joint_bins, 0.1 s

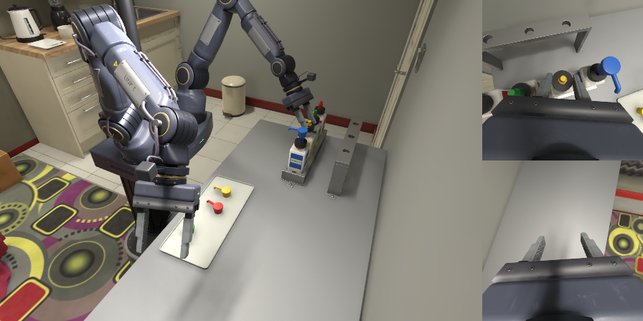R joints -9 22 -37 85 -44 48 69, 496 -538 265, 19 -59 -79, -95 -32 0, 72. L joints -8 27 -5 103 -16 14 -7, 583 160 182, 59 -22 -77, -33 -94 1, 40. Torso joints 527. Base. Camera 766 -763 722, -35 71 -62, 90 44 0

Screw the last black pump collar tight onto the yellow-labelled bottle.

128 128 128 128 128 128 128 166 128 128 128 128 128 127 128 71 128 128 128 128
